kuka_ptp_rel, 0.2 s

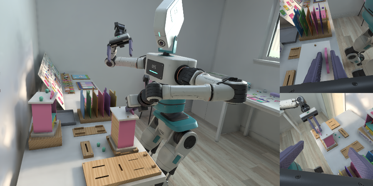R joints 81 43 -24 123 -69 93 40, 345 -81 1178, 23 73 -64, 77 -54 -35, 128. L joints 118 81 -123 111 -34 65 -79, 378 210 961, -2 -81 -58, -100 2 0, 24. Torso joints 296. Base. Camera 738 997 1305, -44 -85 -29, -90 43 9

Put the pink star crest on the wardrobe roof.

L: PTP_REL {A1 1.31, A2 0.81, A3 1.32, A4 -0.91, A5 0.16, A6 2.83, A7 1.24}
